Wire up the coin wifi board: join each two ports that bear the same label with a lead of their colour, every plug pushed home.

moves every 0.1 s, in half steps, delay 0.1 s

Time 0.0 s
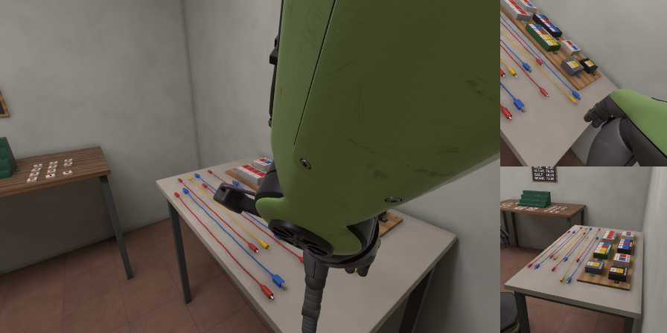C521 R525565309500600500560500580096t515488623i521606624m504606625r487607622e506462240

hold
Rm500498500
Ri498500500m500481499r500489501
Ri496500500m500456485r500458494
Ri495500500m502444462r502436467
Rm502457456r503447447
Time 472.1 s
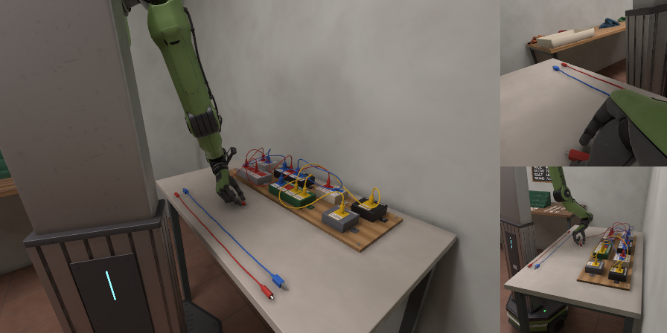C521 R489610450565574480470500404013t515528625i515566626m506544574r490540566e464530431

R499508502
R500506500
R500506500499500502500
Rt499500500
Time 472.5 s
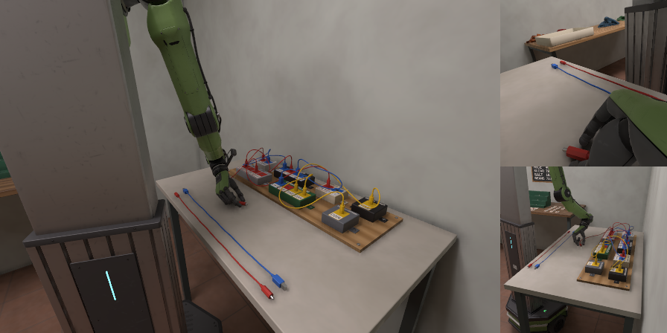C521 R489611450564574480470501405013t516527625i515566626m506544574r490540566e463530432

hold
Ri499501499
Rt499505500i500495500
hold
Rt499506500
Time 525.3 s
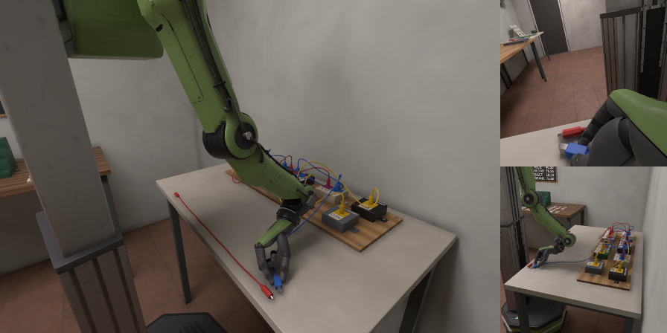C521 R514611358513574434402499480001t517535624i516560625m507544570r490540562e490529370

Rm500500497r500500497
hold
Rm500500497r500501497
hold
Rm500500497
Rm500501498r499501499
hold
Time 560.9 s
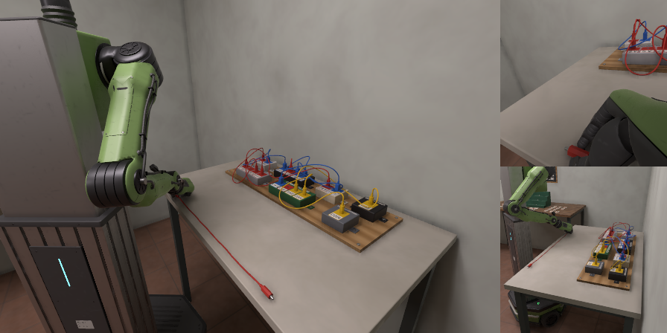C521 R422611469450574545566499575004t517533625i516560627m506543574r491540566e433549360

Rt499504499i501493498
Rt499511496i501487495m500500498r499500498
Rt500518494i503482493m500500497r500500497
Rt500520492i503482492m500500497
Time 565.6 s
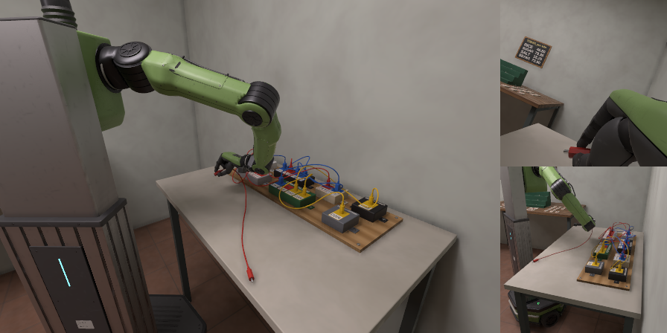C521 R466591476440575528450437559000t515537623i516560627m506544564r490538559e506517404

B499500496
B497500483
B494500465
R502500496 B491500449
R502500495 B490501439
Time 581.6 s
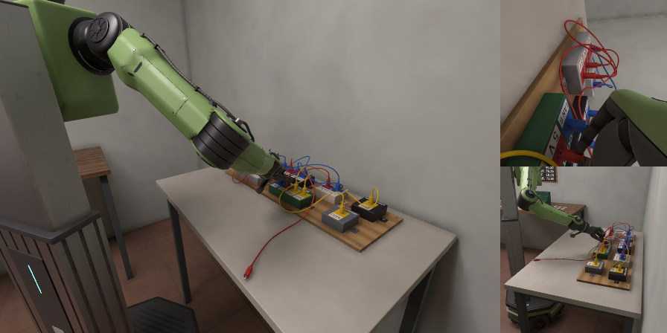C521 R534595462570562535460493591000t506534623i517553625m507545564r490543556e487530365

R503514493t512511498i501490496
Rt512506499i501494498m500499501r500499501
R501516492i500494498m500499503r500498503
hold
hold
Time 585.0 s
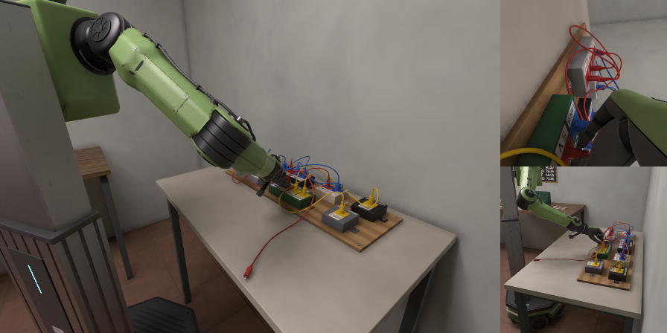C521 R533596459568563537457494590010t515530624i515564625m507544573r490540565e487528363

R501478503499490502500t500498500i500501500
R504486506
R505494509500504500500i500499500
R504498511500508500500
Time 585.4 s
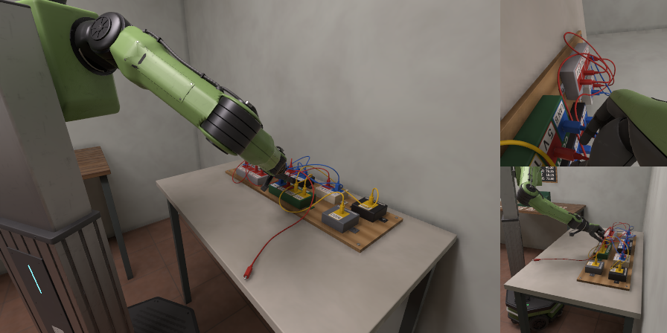C521 R533592460566563541452494588013t515527624i515567625m506544574r490540566e492522363

R502502510500510500500
R503502508500508500500
hold
hold
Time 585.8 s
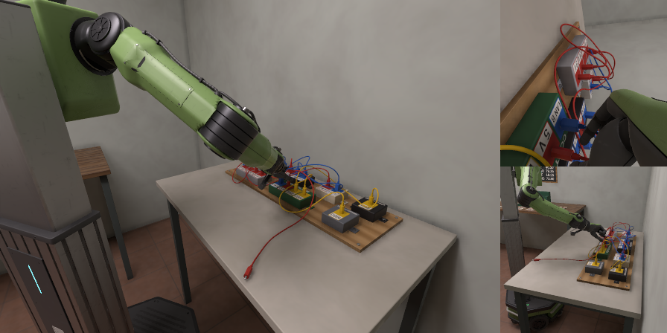C521 R534592462568563537458493590013t515527624i515567625m506544574r490540566e490525364

hold
R501502503500502500500t500505500i500496500
R504506502501504498500
R504508502501504498500t500505500i500496500
R502504501500504500500t500505500i500496500
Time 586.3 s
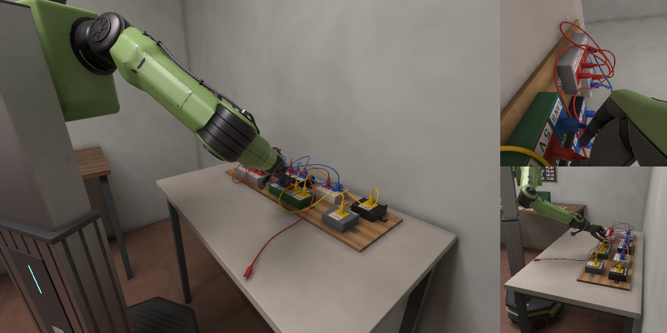C521 R535593462569563536459493591008t515531624i515564625m506544574r490540566e489527365

Rt500504500i500496500
R500500500t500499500i500496500
Ri500495500
Ri500495500
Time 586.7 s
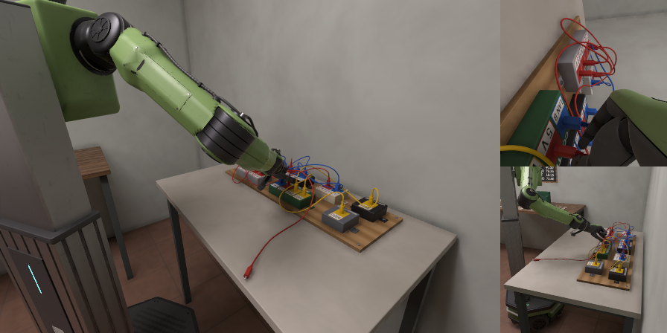C521 R535593462570563535461493592003t515534625i516560625m506544574r490540566e489527365

Ri500495500
Ri500495500
Rt500502499i500498499
Rt501508498i501494497m500500499r500500499
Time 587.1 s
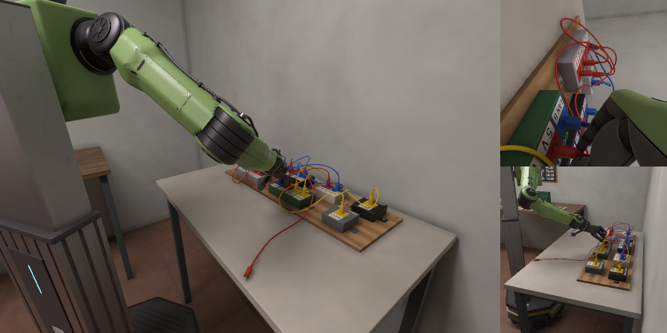C521 R535593462570563535461493592003t515532624i516556626m506544574r490540566e489527365

R498502499t501513496i502489495m501500497r500500497
R497506497500498500500t501511497i502490496
R498510495t501506499i501494498m500500497r500500497
R501512492t501507498i501492497m500500497r500500497
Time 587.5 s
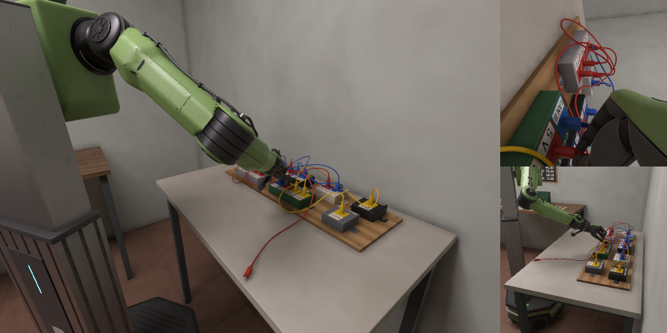C521 R535593462569562536460493591000t514536623i516554625m507544572r490540563e488528365

R504516491497502501500t502509497i502490496m500500497
R507518490t502511496i502488495m500500497r500500497
R508520488497502501500t503513496i503485494m500500497r500500497
Rt503513496i503484494m500500497
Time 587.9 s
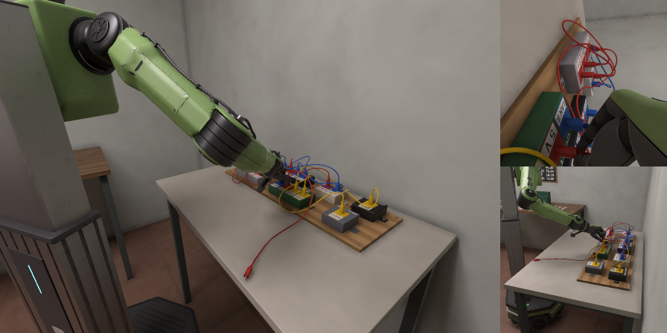C521 R534594462570562536460493591000t513537623i516555625m506544569r490540560e488528365

Rm500500497r500501498
R505518489i503483493m500500497r500501498
hold
R505516489t504513496m500500498r500501499
R502504495497498501500t504507498i502489496m500500501r500500502
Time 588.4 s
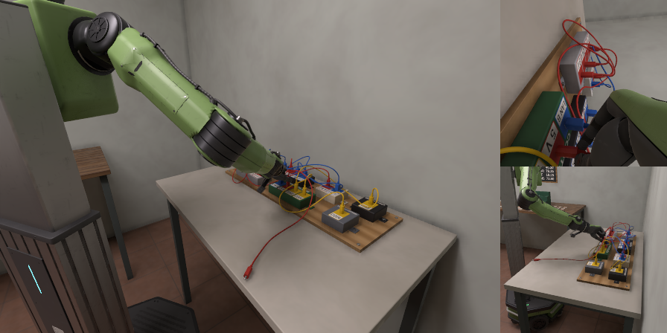C521 R534594462570562536460492591000t513538623i516555625m506544564r490541557e488529365

R500494500498494499500t503497500i500501499m500500502r500499505
R501490503498494499500t502491501i499510500m500499506r500499505
R500486500498494499500t501490501i499512500r500499506
R495482498497492501500t500491501i499511501m500500503r500500505
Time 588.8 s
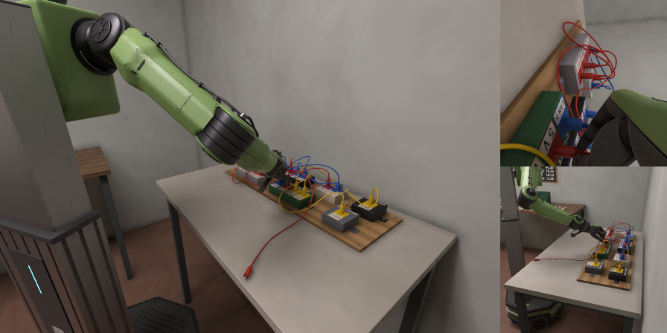C521 R535593462569562538457493590004t515533624i516559625m507544568r490541561e490526364

R491480496497486501500t500496500i499504500m500500502
R489476491497474503500t500499500m500500502r500500502
R488470488497460503500
R489462486498448504500m500500502
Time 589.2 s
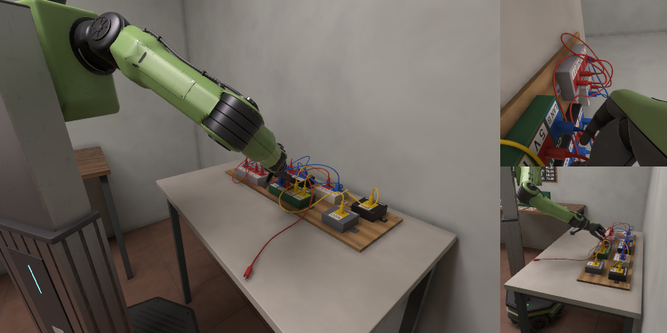C521 R533588461562563546444494583013t515527624i515566625m507543571r490540566e497514364

R482456487500442504500m500500502
R454454499497442501500m500500502
R426462517494448495500m499500502
R409494522494470484500
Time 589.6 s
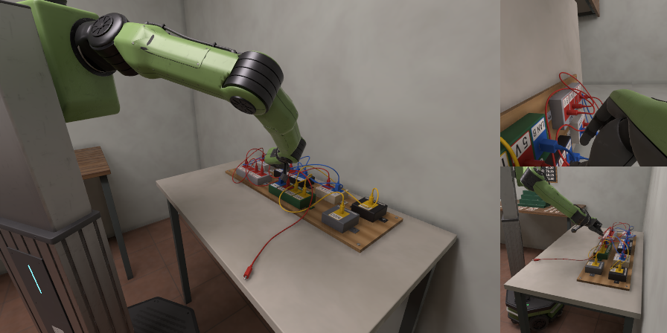C521 R525579461538565566416495554013t515527624i515567625m507543573r490540566e505498370

R410526510496494474500
R437554478493512466500
R474566451488522459500
R526560448485526456500
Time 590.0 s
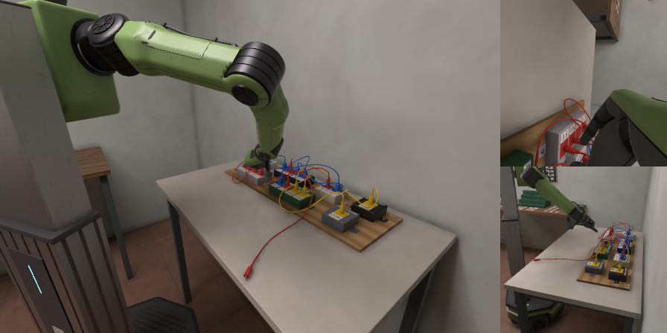C521 R510584461546561565414511550013t515527624i515567625m506543574r490540566e502501366

R562542460484524458500
R551522479488514473500
R520508494
hold
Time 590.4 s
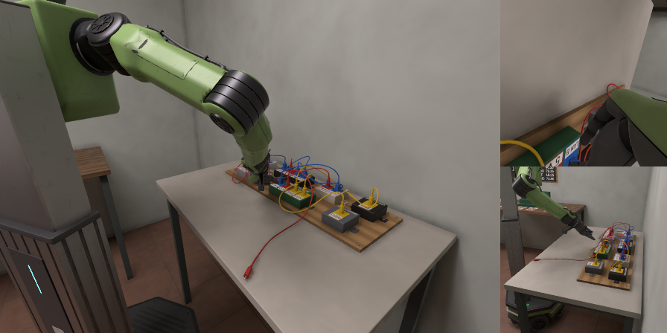C521 R519593452571550550430539559013t515527624i515567625m506543574r490540566e495512359

R498500499500500500500
hold
hold
R500498500
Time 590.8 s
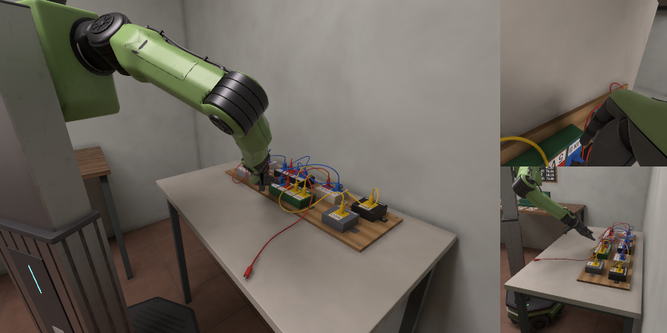C521 R519593452571550550430540559013t515527624i515567625m506543574r490540566e495512359

R500490500e502490501
R500474500e500476500
R500458500e502458501
R498448499e506446505
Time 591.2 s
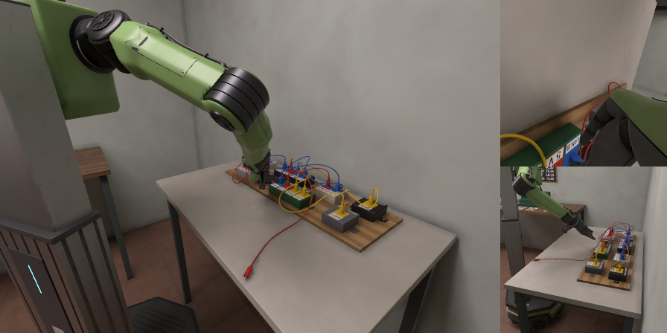C521 R519591452571550550430540559013t515527624i515567625m506543574r490540566e495509359

R498442499e510440507
R499444497e508444506
R500450496e502452501
R500460496e492466494
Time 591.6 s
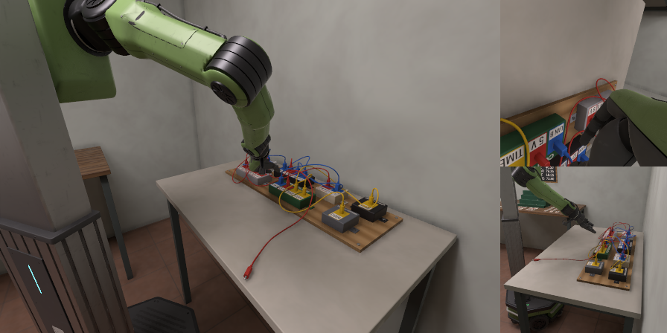C521 R519579452570551550430540559013t515527624i515567625m506543574r490540566e496495360

R500476496e488484492
Re494496495
hold
hold
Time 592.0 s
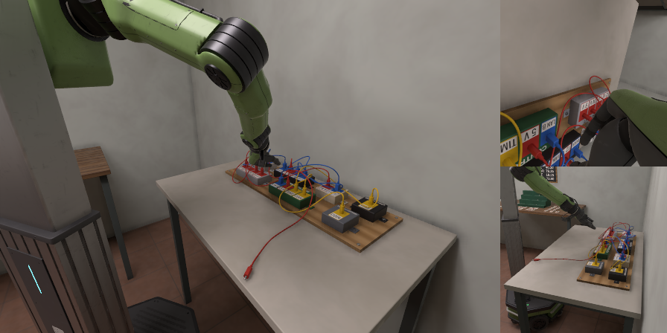C521 R519574452571550550430540559013t515527624i515567625m506543574r490540566e495493359

hold
hold
B501500497
B502500488
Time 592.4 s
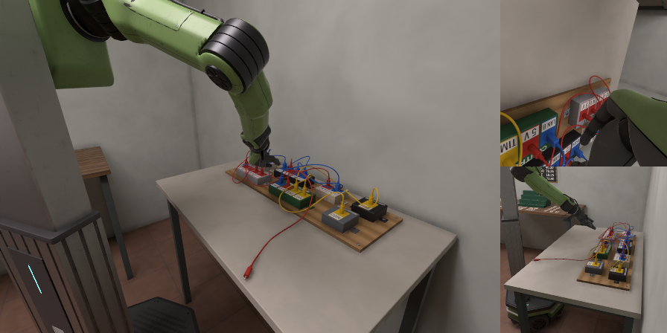C521 R520574452571550550430540559013t515527624i515567625m506543574r490540566e495493359

R499500502 B504500475
R500500500 B505500461
B507500450
R501500498 B509499440
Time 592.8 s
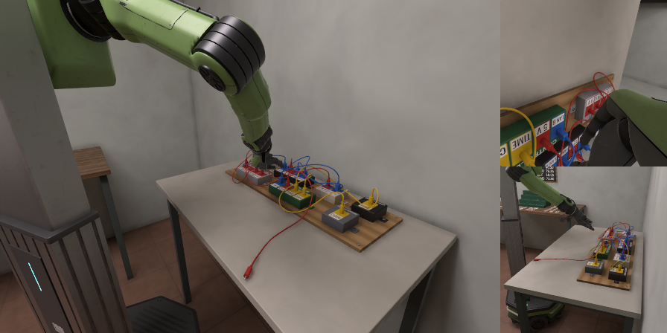C521 R523574444574550546434540564013t515527624i515567625m506543574r490540566e492493353

B511499433
R500502500 B511499428
B511499424
B512499422
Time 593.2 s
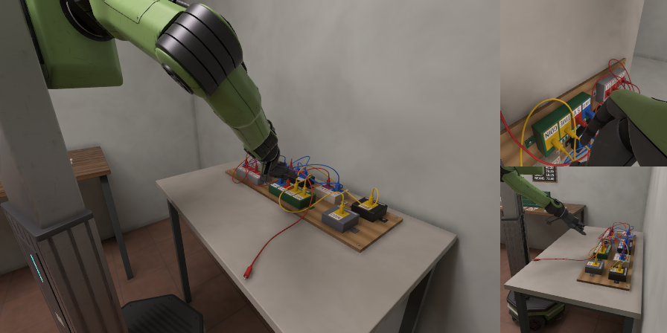C521 R531575420581550531447540575013t515527624i515567625m506543574r490540566e483493337

B512499422
B511499424
B510499429
B510499436
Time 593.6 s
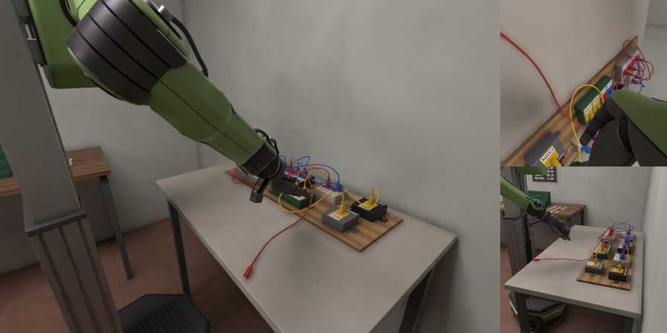C521 R533575386586550509468539586013t515527624i515567625m506543574r490540566e464493316

B509499445
B507500455
B504500467
R499498502 B503500478
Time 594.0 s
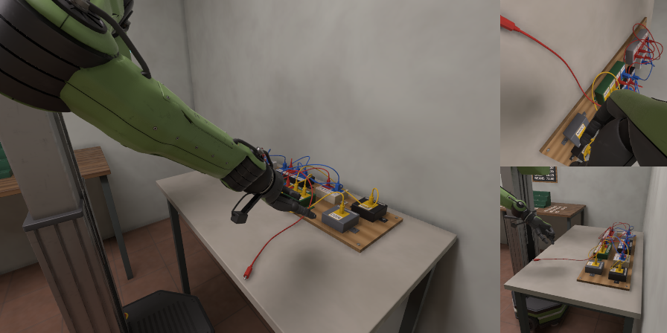C521 R531575368587550497481539590013t515527624i515567625m506543574r490540566e455493310

R499498502
R501498503
hold
hold
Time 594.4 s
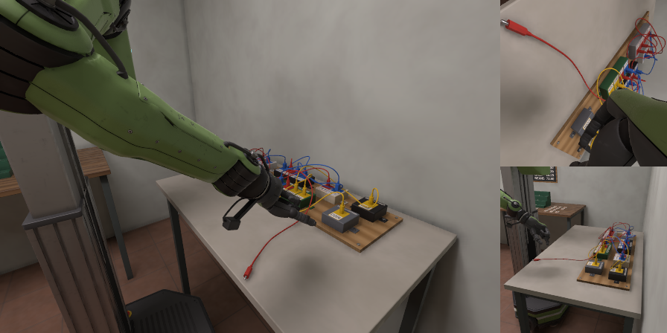C521 R530574363587550493485539591013t515527624i515567625m506543574r490540566e452493308

hold
R487518494488510492500
R477538492473518488500
R478540499465522486500
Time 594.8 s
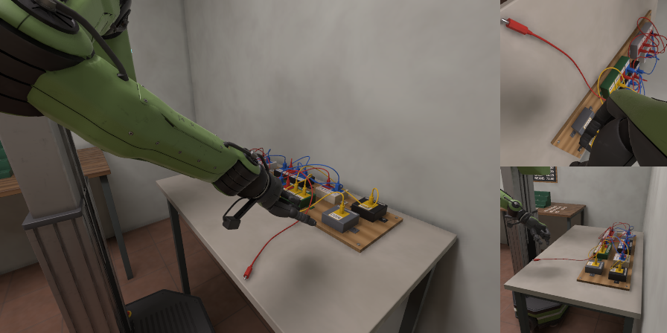C521 R529576363587548490487543590013t515527624i515567625m506543574r490540566e449496308

R489530510462518492500
R499526517459516499500
R508524517459514508500
R509530515458512516500
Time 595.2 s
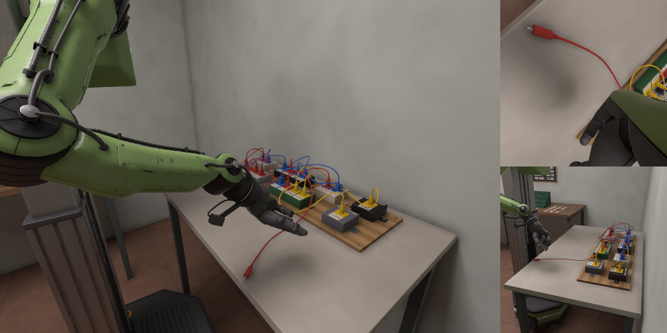C521 R527583363586535463503569573013t515527624i515567625m506543574r490540566e434523324

R508538510457510527500
R505548509458510538500
R504554511461508548500
R505552513463504558500
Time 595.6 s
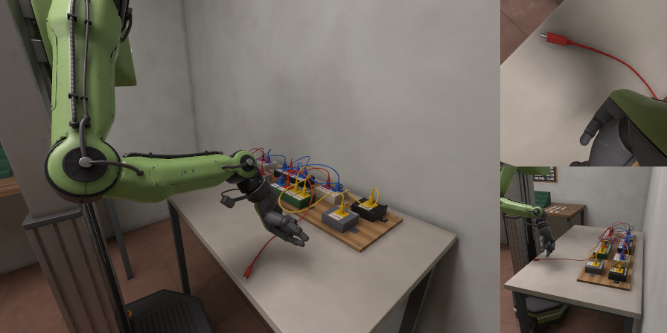C521 R528590364577537448493585552013t515527624i515567625m506543574r490540566e437535340

R510544516466500566500
R520522518470498570500
R527498517477498571500
R533470510482498569500
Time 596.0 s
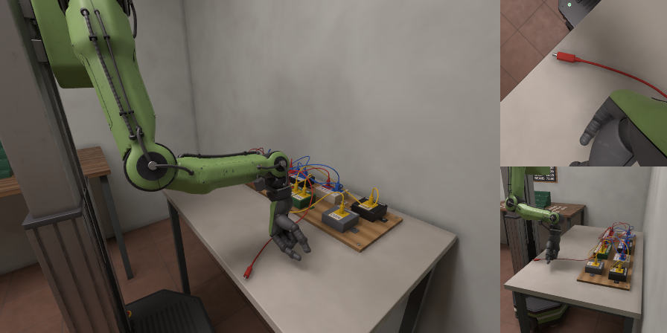C521 R530600366556553436454584530013t515527624i515567625m506543574r490540566e454541363

R532454501486500569500
R513452495493500569500
R484464493498502567500
R443498500500500564500
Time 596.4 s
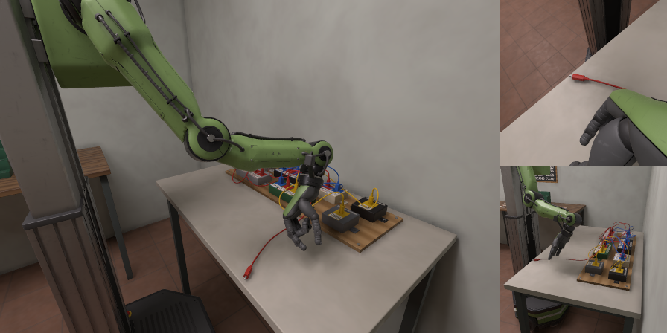C521 R534593367525568431418553522013t515527624i515567625m506543574r490540566e479531379

R409530507502498558500
R395548514502496549500
R401550514501496538500
R417544513499498526500
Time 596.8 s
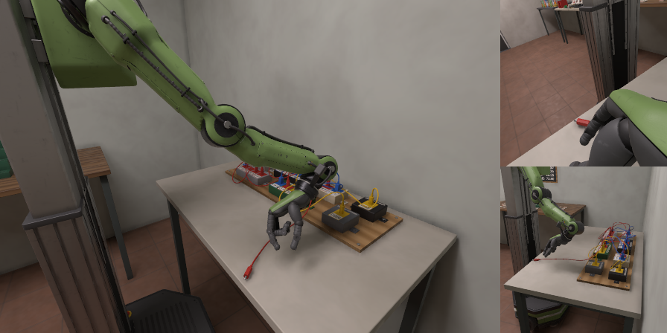C521 R517597368496573431403514521013t515527624i515567625m506543574r490540566e484527386

R439534509501498518500
R466520507
R490506502501500503500
R500500500
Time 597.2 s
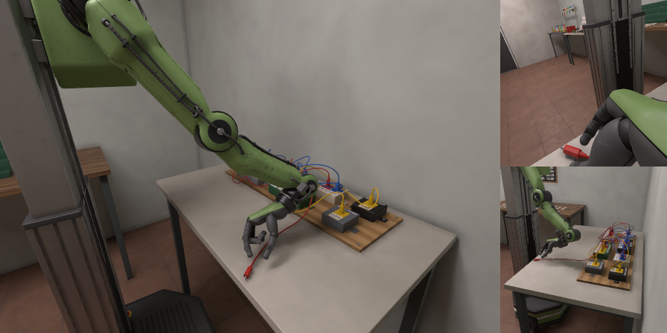C521 R503604371487571431402500519013t515527624i515567625m506543574r490540566e479530389

hold
hold
hold
R489506491497500501500
R478514481495502502500
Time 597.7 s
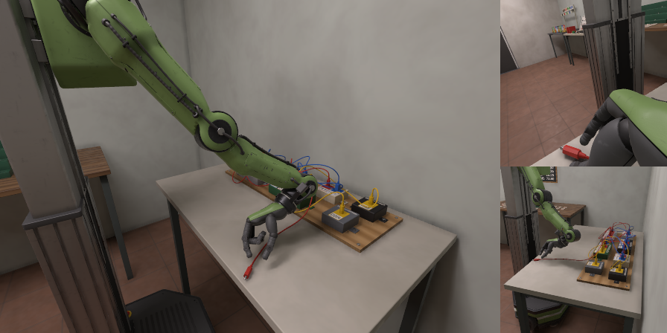C521 R503604371487571431402500519013t515527624i515567625m506543574r490540566e480530389

R473520477497500501500
R476520480500496500500
R482520487505490498500
R491518496510488498500
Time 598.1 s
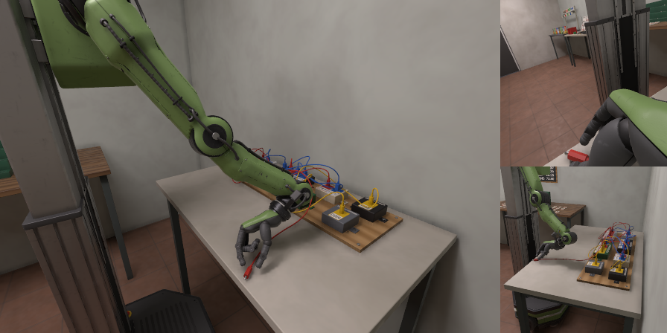C521 R498608366487570430402499518013t515527624i515567625m506543574r490540566e476533386

R498516499508492497500
R500512500
R500508500
R502506501502500501500
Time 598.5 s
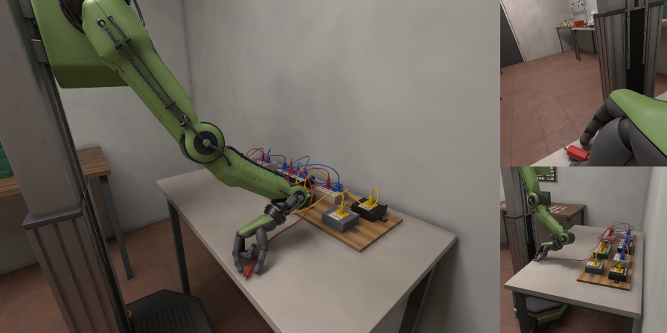C521 R497611366492573433401500513013t516527624i515567625m506543574r490540566e472535385

Rt500505499i501496499
Rt500511497i502490497m500500498r500500497
R500504500t500517495i502484495m501500497
Rr500500497
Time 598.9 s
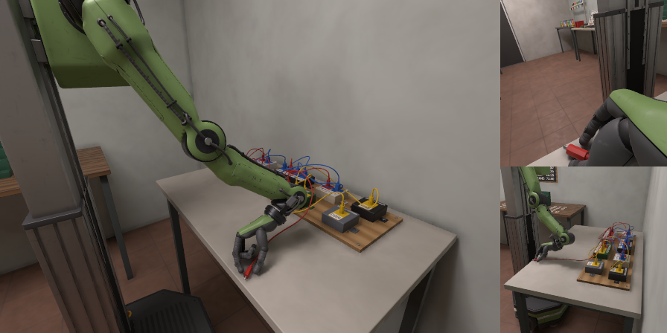C521 R497612366492574433401500513004t517533623i517561623m506543573r490540564e473535385

Rt499507498i500494499m500500497r500500497
Rt499505499i501495499m500500497r500500497
R499498502t498503500i500497500m500500497
R500496500t499501500i500499500m500500497r500500497
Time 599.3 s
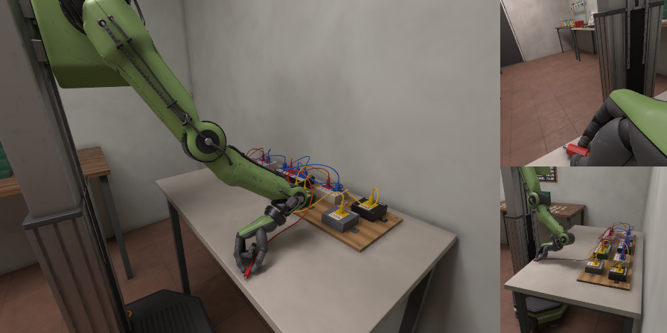C521 R497612366492574433401500513002t517534623i516559623m506543569r490540561e473535385

Rt498499501i499502501m500500497
Rt499500500i500500501m500501498r500501499
Rm500501500
Ri499500500m500501502r500501502
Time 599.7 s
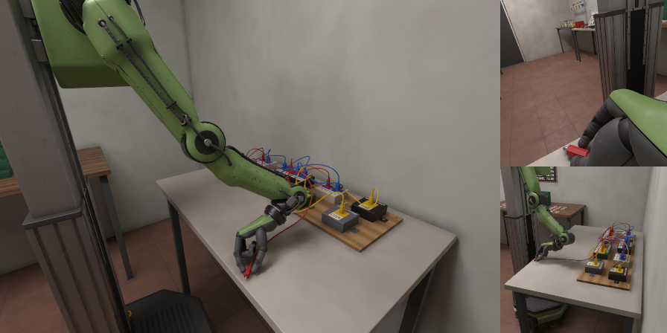C521 R497611366491574433401500512004t516533624i516561625m507544566r490541558e472535385

R500500500m500500503r500500503
R500502500m500500503
Rt499500500m500500503r500499503
Rt499499501
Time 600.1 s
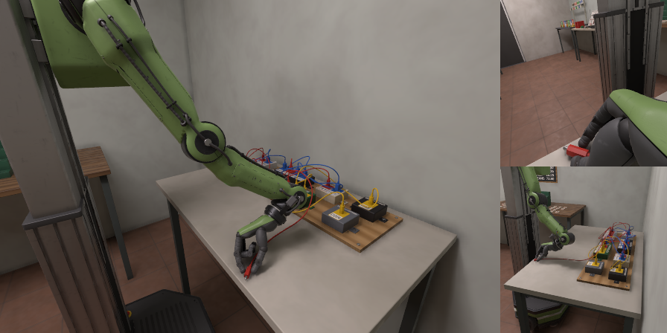C521 R497611366491574433401500513004t516534623i515561625m507544569r490541561e473535385

Ri500500501m500500502
Rr500500501
hold
Rt499502499i500498499m499500501
Rt500507498i501494498
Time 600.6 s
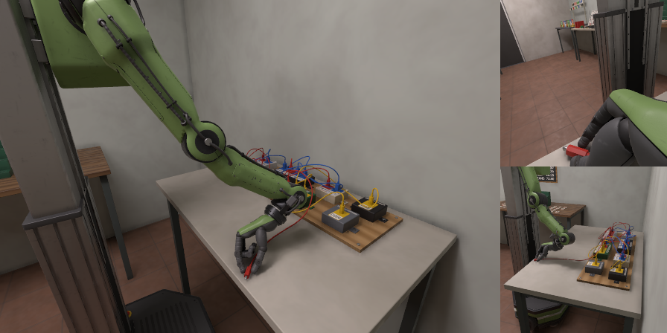C521 R497611366491574433401500513004t516533624i516561625m507544571r490540563e473535385

Rt500513496i502488496m500500497r500501498
Rt501516495i503486495r500500497
R498502499i502486495
Ri502486495m500500497r500500497
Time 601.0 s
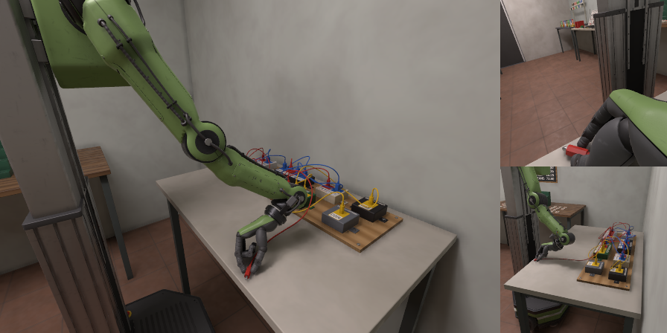C521 R497611366492574433401500513001t516536623i517559625m507544569r490541561e473535385

Rm500500497
Rm500500497r500501497
hold
Rm500500497r500501498
hold
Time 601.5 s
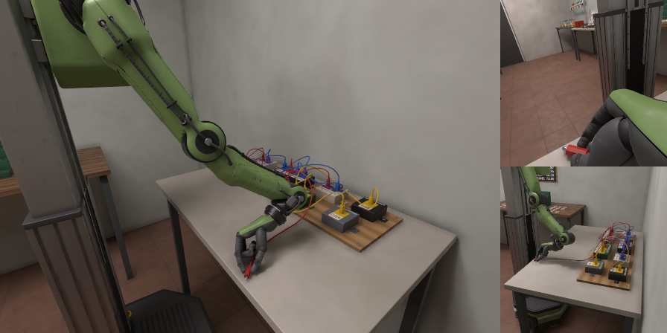C521 R497611366492574433401500513001t517536624i516559625m507544565r490542557e473535385

hold
Rm500501499r499498500
hold
hold
Rr500498501
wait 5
R500494500497502501500
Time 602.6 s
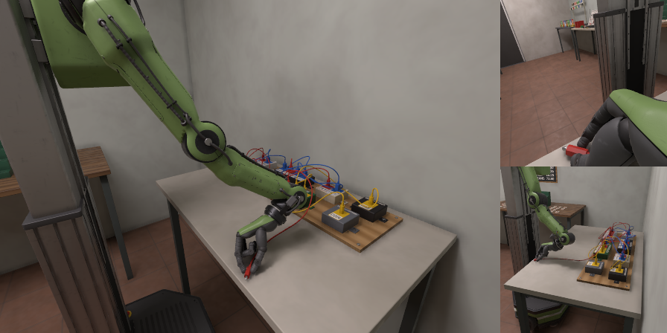C521 R497611366492574433401500513001t517536624i516559625m507545563r490539558e473535385

R507482499494506499500
R547462499492508488500
R589448498495508473500
R610440499498508462500
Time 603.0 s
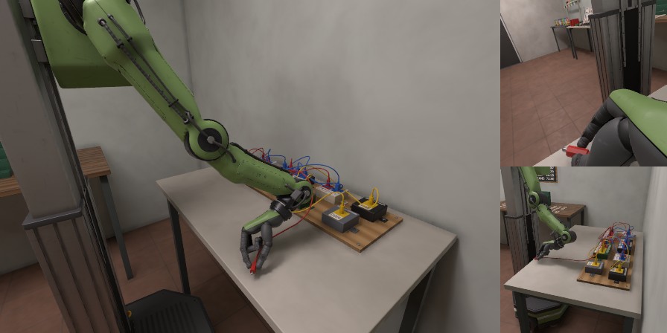C521 R507604366495572431402510517001t516536624i516559625m507545563r490539558e477532384

R608444503497510454500
R581464510495512443500
R546490519495514434500
R501516522499514434500
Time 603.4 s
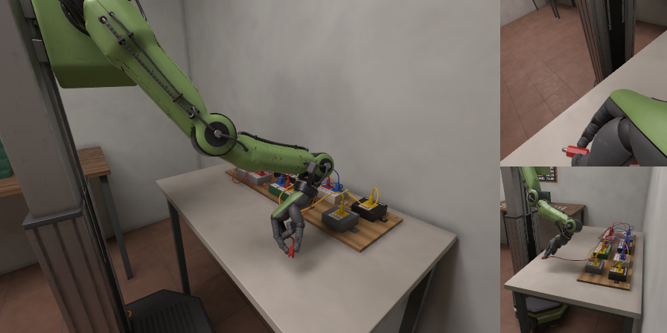C521 R526597368517567428415548524001t515536623i516559625m507545563r490539558e476533380

R471528520506514434500
R460520515510516434500
R467502509515520432500
R483480503521520430500
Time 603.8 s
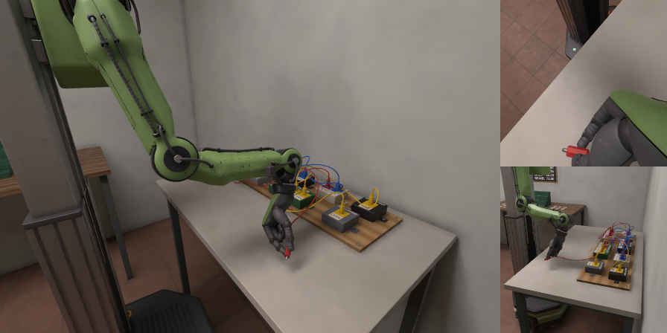C521 R520600371539558428451579537001t515536623i516559625m507545563r490539558e454542368

R496464500527520431500
R502454496532518433500
R501452494538516436500
R492456490541514444500
